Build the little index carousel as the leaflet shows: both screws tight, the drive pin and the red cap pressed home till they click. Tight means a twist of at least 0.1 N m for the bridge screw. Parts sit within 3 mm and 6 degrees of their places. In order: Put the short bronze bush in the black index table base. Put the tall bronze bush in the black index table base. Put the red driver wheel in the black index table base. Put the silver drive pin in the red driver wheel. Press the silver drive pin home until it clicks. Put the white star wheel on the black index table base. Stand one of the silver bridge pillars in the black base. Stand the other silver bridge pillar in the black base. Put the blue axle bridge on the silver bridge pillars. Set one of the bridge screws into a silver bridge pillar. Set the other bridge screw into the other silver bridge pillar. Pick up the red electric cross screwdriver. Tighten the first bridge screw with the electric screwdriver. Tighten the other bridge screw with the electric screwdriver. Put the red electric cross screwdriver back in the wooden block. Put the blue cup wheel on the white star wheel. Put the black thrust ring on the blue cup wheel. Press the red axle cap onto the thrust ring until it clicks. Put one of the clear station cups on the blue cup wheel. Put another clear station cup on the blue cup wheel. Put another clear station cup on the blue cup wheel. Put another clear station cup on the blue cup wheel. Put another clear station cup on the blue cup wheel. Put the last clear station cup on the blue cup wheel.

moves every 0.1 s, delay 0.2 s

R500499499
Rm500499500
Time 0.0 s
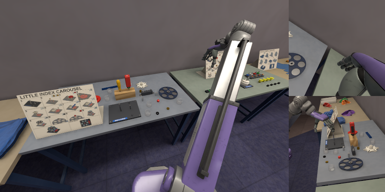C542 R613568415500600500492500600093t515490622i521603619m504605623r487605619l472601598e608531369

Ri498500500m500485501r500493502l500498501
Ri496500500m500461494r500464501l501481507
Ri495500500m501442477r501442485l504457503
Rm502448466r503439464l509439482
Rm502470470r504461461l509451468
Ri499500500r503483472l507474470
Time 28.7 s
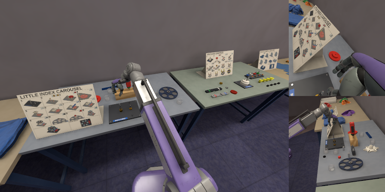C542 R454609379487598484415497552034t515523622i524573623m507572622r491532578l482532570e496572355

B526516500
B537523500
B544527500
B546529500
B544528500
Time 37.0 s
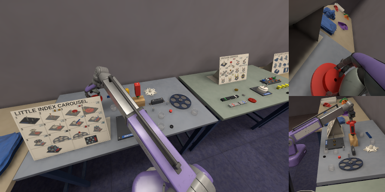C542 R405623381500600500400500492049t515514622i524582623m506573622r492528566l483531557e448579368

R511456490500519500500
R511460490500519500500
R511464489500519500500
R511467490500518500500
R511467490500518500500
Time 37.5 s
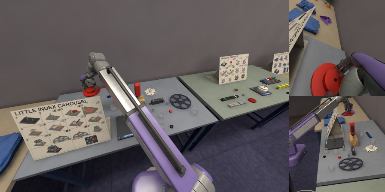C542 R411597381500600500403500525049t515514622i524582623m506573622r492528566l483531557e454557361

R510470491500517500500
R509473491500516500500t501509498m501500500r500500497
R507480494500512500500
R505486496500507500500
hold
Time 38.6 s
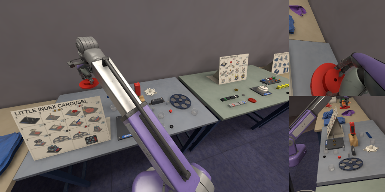C542 R416578376500600500419500559049t515514622i524582623m506573622r492528565l483531557e456541347

B495476500
B493464500
B492454500
B490446500
B489442500
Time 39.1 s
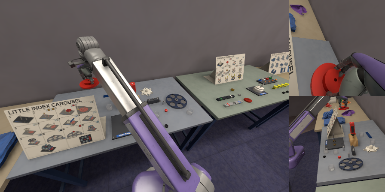C543 R416581372500600500419500559049t515514622i524582623m506573622r492528565l483531557e454544344

B488438500
B488439500
B489441500
B490447500
B491455500
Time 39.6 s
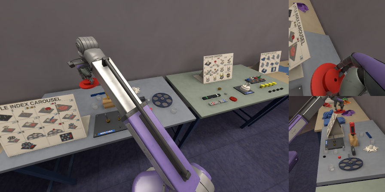C541 R416578373500600500419500558049t515514622i524582623m506573622r492528565l483531557e456541345

B493465500
B496478500
B498490500
hold
hold
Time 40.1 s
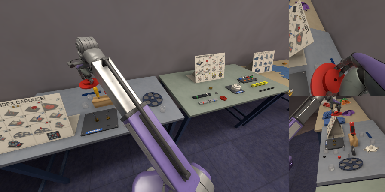C541 R415577373500600500418500558049t515514622i524582623m506573622r492528565l483531557e454541345

hold
hold
R503503498500502500500
R504510497500505500500
R507521495500510500500
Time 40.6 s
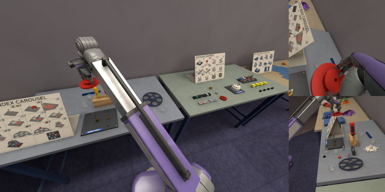C541 R415578373500600500419500558049t515514622i524582623m506573622r492528565l483531557e455541345

R509530493500514500500
R511537491500516500500
R511540490500518500500
R512543490500519500500
R512542490500519500500
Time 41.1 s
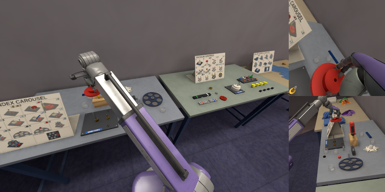C541 R419590370500600500431500572049t515514622i524582623m506573622r492528565l483531557e457552338

R512542490500519500500
R512542491500519499500
R512542491500519499500
R511542491501518500500
R510542491501516500500
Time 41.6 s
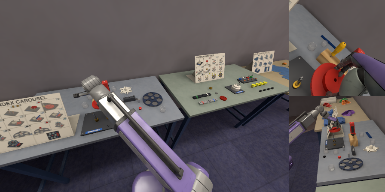C541 R425615365500600499463500593049t515514622i524582623m506573622r492528565l483531557e457573327

R508539493500513500500
R505529496500508499500
R503518498
R501508499
hold
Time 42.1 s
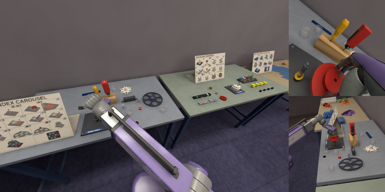C541 R429635362500600500485500599049t515514622i524582623m506573622r492528565l483531557e457590320

hold
hold
R501500499500501501500
R501502497500502501500
R501503496500502500500
R502504497
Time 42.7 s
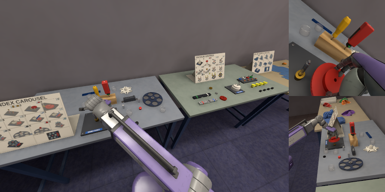C541 R428637362500600500485500599049t515514622i524582623m506573622r492528565l483531557e456593320

R502504499
R501503500
hold
hold
hold
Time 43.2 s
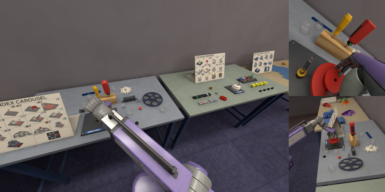C541 R429639361500600500487500599049t516514622i524582623m506573622r492528565l483531557e456595319

R501503500
R501507500
R501513500
R501517499
R501516499
R501510500
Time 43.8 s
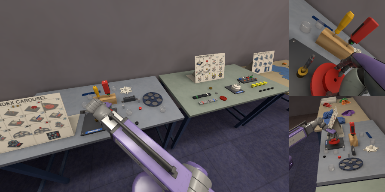C541 R429642361500600500487500599049t516514622i524582623m506573622r492528565l483531557e456597319

R501505500
hold
hold
hold
R501499499t501505499i499494500r500500499l500500501
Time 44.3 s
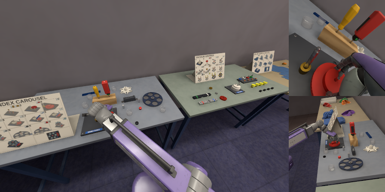C541 R429648361500600500487500599049t515514622i524583623m506573622r492528565l483531557e456602319

Rt500501500i500501500r500500501l501500500
R501500500t500499500m500501500r499500500l501500500
Rm500501500r500500499l501500500
R501499500t500499500i499500500m500502500r500500499l499500500
R501498500t500498500i500501500m500502500l499500500
R501493500t500496500i500503500m500505500l500500501
R501487500i500503500l501500500
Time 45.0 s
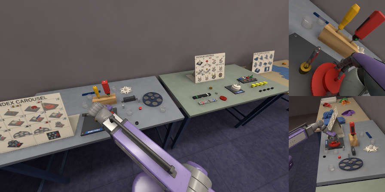C541 R429648361500600500487500599052t515513622i524585623m506574622r492528565l483530556e456602319

R501484499i500501500m500502500
R501486499t499500500m500504500r500501505l500499504
R501491500t500501500m500506500r500501506l500501509
Rt500501500r500500506l500500507
Ri500499500r499502507l499502509
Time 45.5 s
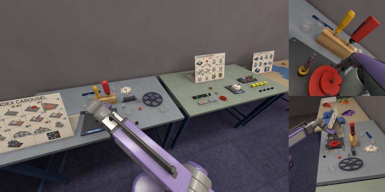C541 R429642361500600500487500599060t515509622i524587623m506580622r492529567l483530558e456598319

Ri500498500r499502506
Ri500498500r499502505
Ri499500500m500499500
Rt500496500i498505499m499489498
Rt500489501i495512498m498476491l501500501
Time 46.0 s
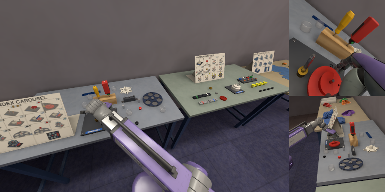C541 R429642361500600500487500599060t515510622i524585623m506585622r491531577l482532568e456597319

Rt500483500i494515496m499464480
Rt500484499i494513496m501466472l500501502
Rt500490499m501478479
Rm501491489
Rm500495492
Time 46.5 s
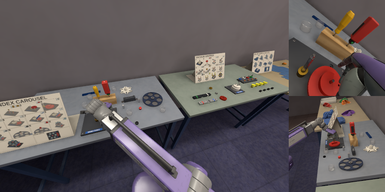C541 R429642361500600500487500599066t515492622i517602619m505544599r491531578l482532570e456597319

Rm501496493
R501496500t500502501i500498501
R502491501t500507501i500494502m500498496r500500498l501500499
R504488505500500499500t500503500i500498501m500500499r500500499l501500500
R508487510500499498500t500501500i500499501
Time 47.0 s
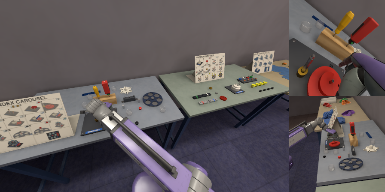C541 R429641361500600500487500599063t515491622i516602619m506536587r491531578l481532570e456597319

R512490516500498497500t500505500i500495501m500500499r500499498l501500500
R515495520501497497500t500501499i500497501m500500501r500500501l500500501
R517499523501496496500t500502499i500497501
R517500524501496495500t500503499i500498500
R518499524501497495500t500505500i500497501
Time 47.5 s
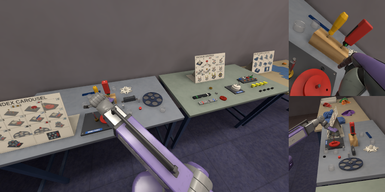C541 R434637368504600501483500599054t515497622i516596621m506536586r491531578l482532570e459593325

R518499524501497496500t500505500r500500499
R517499524501496496500t500505500i499496500
R517499524502496495500t500504499i499494496
R518499524502497495500t500504497i500493493
R518500523501497496500t500504496i500494493
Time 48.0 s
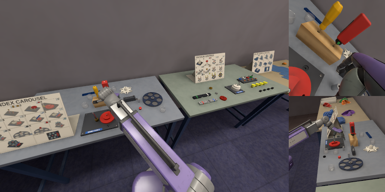C541 R443637381513599503476500597046t515503622i515592621m506536587r491531578l482532570e463592335

R518500524501496496500t500505493i500495493
R517499524502496496500i500496493
R517499523502497495500t500505492i501496493
R518499523502497495500t500505492i501496493
R517499523502496496500t500505494i501495496
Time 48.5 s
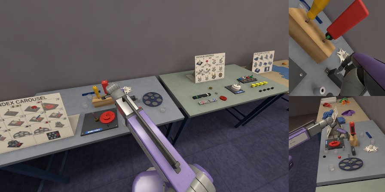C541 R451637394520598506470500595034t515510614i515582610m506536587r491531578l482532570e468593346

R517499524502496496500t501505496i501495498
R518499524502497496500t501505498i501496500
R518499524502497496500t501505498i501495500
R517502521502497496500t501507498i500495500
R514506518502497496500t500504498i500495500
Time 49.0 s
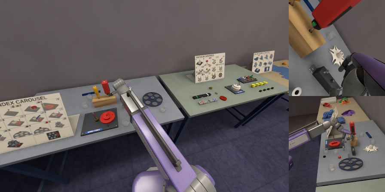C541 R460637407527596510464500593023t516518606i517575605m506536587r491531578l482532570e473593356

R510509513t500504499i500495500
R506511507501499499500t500503499
R503509502t501504500
hold
Rt500499500i500498500
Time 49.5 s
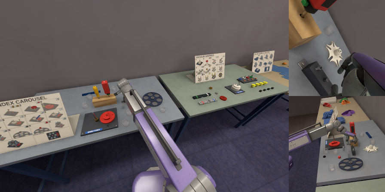C541 R465641414531594513461500592013t517524604i517569605m506536587r491531578l482532570e477597362

Rt500501499i501495499m500500498r500499498l501500499
Rt500501500i500499500m500501500r500500499l501500500
R501500499t500502499i500499499m500500499
R500503498t500501500i499502500m500500501
R500506498t500501500i500500499
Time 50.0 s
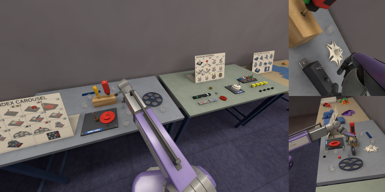C541 R465642414531594513461500592009t517527604i518566605m506536586r491531578l482532570e477598362

R500511498t500501500i500498500
R500515498t501503499i501495499m500499497r500499497l501500498
R500514499t500503500i500498500m500501500r500499500l500500501
R500509499t500504501i500496500m500500501r500500501
R501503499t500504501i501496500r500501501
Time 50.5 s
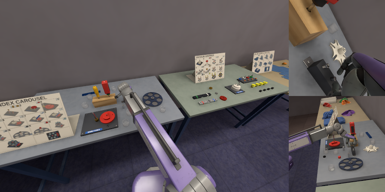C541 R465648414531594513461500592005t518529603i518563604m506536585r491531577l482532569e477602362

R501501499
Rt500503500i501495499
R501500500t500503500i500495499
Rt500503500i500495499
Rt500500499i500499499
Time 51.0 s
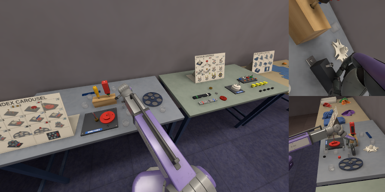C541 R465650413531594513461500592000t518534604i519559604m506536587r491532578l482532571e477604361

Rt501501498i501498498m500500498r500499498l501500499
Rt501503497i501496497m500498496r500499496l502499496
Rm500498496
Rt500504498i501495497m500498496r500499496l502499496
R501498499m500498496r500499496l502499496
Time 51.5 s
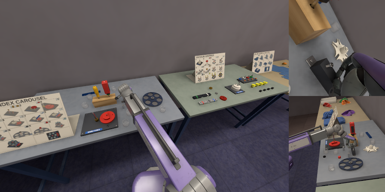C541 R465650414531594513461500592000t518536603i520556603m506535585r492531576l482531568e477604362

R501493499m500498496r500499496l501499496
R500486499m500499496r500499496l501499496
R498475494m500499496r500499496l501500497
R494469487m500499496r500499496
R487477473m500499496r500499496l500501498
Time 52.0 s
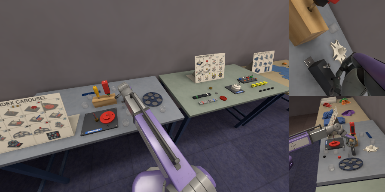C541 R465646413531594513461500592000t518537604i520556603m507532579r492530571l484530562e477602361

R480490460500500499500m500499496r500499496
R476498452
R475500451m500500497r500500496l500501498
R476501451
R476502452
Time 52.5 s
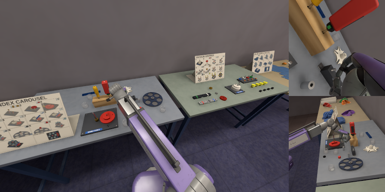C541 R456639396532594514461500592000t518537604i520556603m507531573r492528567l483530559e471596348

R475502451m500501498r500500497
R476504453
R479511459499500501500
R484519468
R491520482
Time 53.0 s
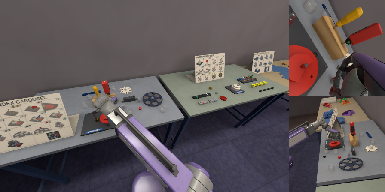C541 R443641371532594514461499592000t518537604i520556603m507532570r492528564l483531556e461597326

R497516493
R500509499
hold
hold
hold
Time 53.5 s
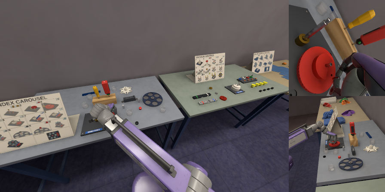C541 R440648364531594513461500592000t518537604i520556603m507532570r492528564l483531556e458604319

R499500502499500499500
R498501504497500497500
R497503506496500496500
R497504506496500496500
R498505504
R500505501
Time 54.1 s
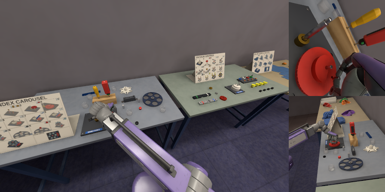C541 R439649366534593510461504592000t518537604i520556603m507532570r492528564l483531556e456604322

hold
hold
R501500500
hold
hold
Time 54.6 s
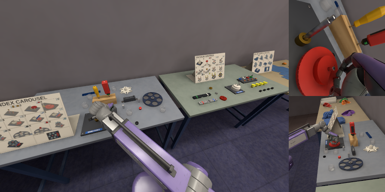C541 R438651367537593508461507592000t518538603i520556603m507532570r492528564l483531556e454605323

Rt500501500i500497499r500500499
R501499500t501500500i500499500r500501500
Rt500499500i500501500r499500500
Rr500500499
Rt500499500i500501500r500500499
R501499500t500498500i500501500
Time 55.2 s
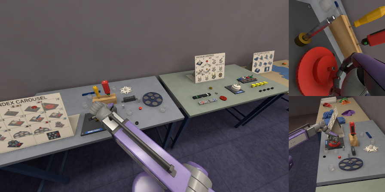C541 R438651367536593508461507592000t518537604i520557604m507532570r492529564l483531556e454605323

R501496500t500494500i500505501m500500501r500500501l500500501
R501492500t499497500i499504501m500501505r500500503l500500502
R501488500t500496500i499505501m500501508r499501504l499501504
R502487500t499500500i499501500m500502509r499501506l500500507
R503491500t500501500m500503509l500500509
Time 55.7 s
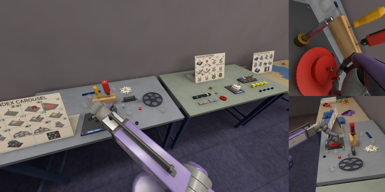C541 R438650367536593508461507592000t518532604i520562604m507532571r492529565l483531557e454603323

R503495501m500503508l500500506
Rm500501505r500501503l500501504
Rm500501503r500501503l500502504
R501499500t500501500i500499500m500501502r500501505l500501505
Rt500505500i501496499
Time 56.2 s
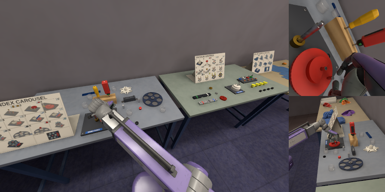C541 R439646367536593508461507592001t518533604i519563604m507536584r492530573l482531565e455600324

hold
Ri500496499
Rt500502500i500496500
Ri500496500
Rt500502500i501496499
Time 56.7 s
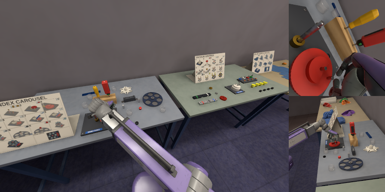C541 R439646367536593508461507592000t518537604i519559603m507537586r492531578l482532570e455600324

Rt500503500i501496499
Rt500503500
Rt500503500
hold
Rt500503499
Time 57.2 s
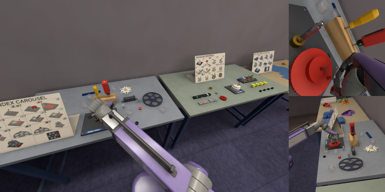C541 R439646367536593508461507592000t518540604i520553603m507537586r492531578l482532570e454600324

Rt500503499
Rt500499499i500498499
R501501500t500500498i500497498m500499498r500500497l501500498
R501505500m500498496r500499496l501499497
R501507499m500498496r500499496l501499496
R502507499m500498496r500499496l501499497
R502507500t501505497i501496497m500499497r500499496l501500498
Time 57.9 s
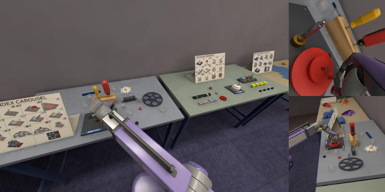C541 R439647367536593508461507592000t517540604i520552602m507536584r492531576l482532568e454601324

R502508500t502513493i502490493m500499497l501500498
R501508500t503519487i503485488m500499496r500499496l501500497
R501508500t504520487i504485488m500499496r500499496l501500496
R502508501m500499496r500499496l501500496
R502508501m500499496r500499496l501500496
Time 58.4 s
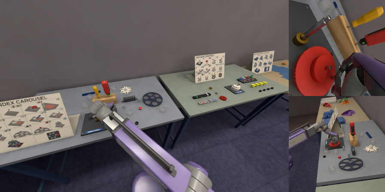C542 R435652368536593508462507592000t517542601i521550600m507533578r492529571l483531563e450605325

Rm500499496r500500496
Rm500499496r500500496l501500498
Rm500500497
Rt504519488m500500497r500500497
R502507501
R503506501
R503505502
R504504502r499501498
